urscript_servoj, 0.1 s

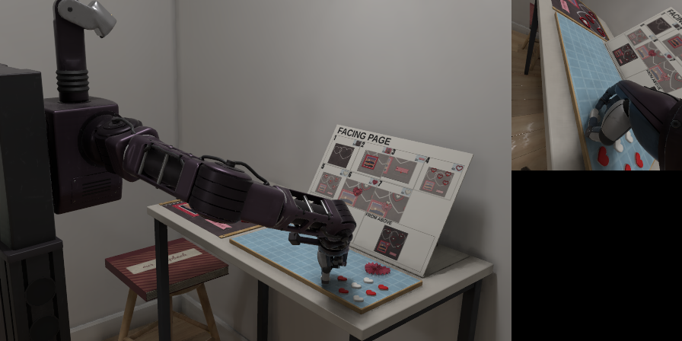R joints 105 96 -126 91 124 -46 -64, 373 -450 17, 1 1 -100, 78 63 2, 9, tips 14 24 91, 15 53 92, 5 38 54, -9 35 48, -18 35 44. Torso joints 598. Base. Camera -481 -1122 564, 67 69 -27, 72 -69 1
servoj([1.8374, 1.6811, -2.2054, 1.5807, 2.1717, -0.7966, -1.1256])
rq_move(228)
set_thumb([0.014, 0.024, 0.091])
set_index([0.015, 0.053, 0.092])
set_middle([0.005, 0.038, 0.054])
set_ring([-0.009, 0.035, 0.048])
set_little([-0.018, 0.035, 0.044])
set_torso([0.598])
set_base([0.000, 0.000, 0.0000])

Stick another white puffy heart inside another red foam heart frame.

servoj([1.8239, 1.6677, -2.1993, 1.6263, 2.1393, -0.7599, -1.0668])
rq_move(255)
set_thumb([0.015, 0.027, 0.089])
set_index([0.016, 0.049, 0.090])
set_middle([0.005, 0.037, 0.054])
set_ring([-0.008, 0.035, 0.049])
set_base([0.000, 0.000, -0.0002])
